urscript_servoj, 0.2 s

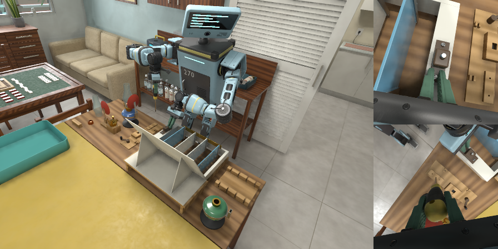R joints 104 27 -80 107 -84 100 -62, 404 -83 311, 0 -1 -100, 60 80 0, 32. L joints 70 26 -89 117 -153 92 90, 419 64 101, 53 1 -85, 1 -100 0, 8. Torso joints 502. Base. Camera 1250 805 942, -65 -47 -59, -63 78 7
servoj([1.8224, 0.4710, -1.4046, 1.8750, -1.4712, 1.7422, -1.0829]) # right
rq_move(180) # right
servoj([1.2301, 0.4500, -1.5508, 2.0468, -2.6620, 1.6107, 1.5732]) # left
rq_move(236) # left
set_torso([0.502])
set_base([0.000, 0.000, 0.0000])

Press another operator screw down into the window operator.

servoj([1.8202, 0.4710, -1.4056, 1.8736, -1.4717, 1.7413, -1.0844]) # right
rq_move(255) # right
servoj([1.2593, 0.4045, -1.5877, 2.0160, -2.6464, 1.6677, 1.5721]) # left
rq_move(241) # left
